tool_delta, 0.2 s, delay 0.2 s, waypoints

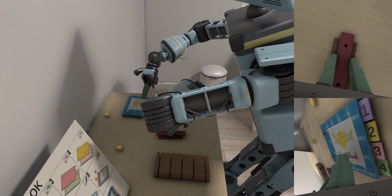R -27 694 1168, -27 57 -77, 19 82 54, 0. L 84 708 911, -49 87 2, 5 0 100, 25. Base. Camera 1537, -1 52 86, 100 2 0

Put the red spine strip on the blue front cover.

R500499500 L512501481500501500476 B500500500
